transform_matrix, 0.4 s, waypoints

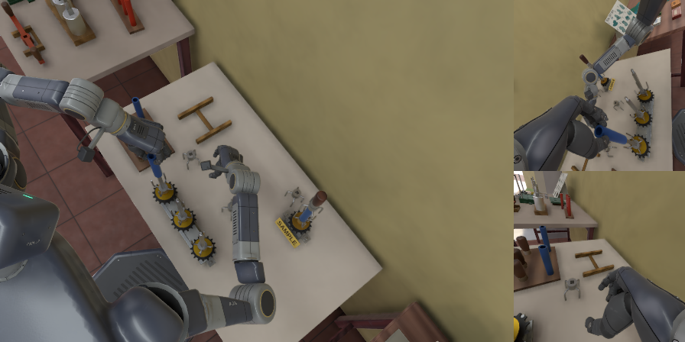R 506 10 861, -21 37 -90, 87 50 0, 36, tips 15 11 124, 15 82 125, 6 43 74, -10 41 66, -21 39 60. L 351 83 1072, 1 1 -100, -48 87 0, 14, tips 15 -30 124, 23 -58 125, 7 -60 125, -10 -43 56, -22 -42 51. Base. Camera 148 -294 1946, 36 16 -92, 60 -79 10
right matrix: -0.451 0.867 -0.211 0.506 0.784 0.498 0.370 0.010 0.426 0.002 -0.905 0.861; gripper: 0.036; thumb: 0.015 0.011 0.124; index: 0.015 0.082 0.125; middle: 0.006 0.043 0.074; ring: -0.010 0.041 0.066; little: -0.021 0.039 0.060
left matrix: -0.875 -0.485 0.010 0.351 -0.484 0.875 0.008 0.083 -0.013 0.002 -1.000 1.072; gripper: 0.014; thumb: 0.015 -0.030 0.124; index: 0.023 -0.058 0.125; middle: 0.007 -0.060 0.125; ring: -0.010 -0.043 0.056; little: -0.022 -0.042 0.051
base: 0.000 0.000 0.000

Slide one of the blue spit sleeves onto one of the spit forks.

right matrix: -0.451 0.867 -0.211 0.506 0.785 0.498 0.370 0.010 0.426 0.001 -0.905 0.861; thumb: 0.015 0.012 0.124; middle: 0.006 0.044 0.074; little: -0.021 0.039 0.059
left matrix: -0.875 -0.485 0.018 0.352 -0.484 0.875 0.010 0.084 -0.020 0.000 -1.000 0.999; gripper: 0.000; thumb: 0.016 -0.046 0.119; index: 0.022 -0.051 0.123; middle: 0.006 -0.049 0.120
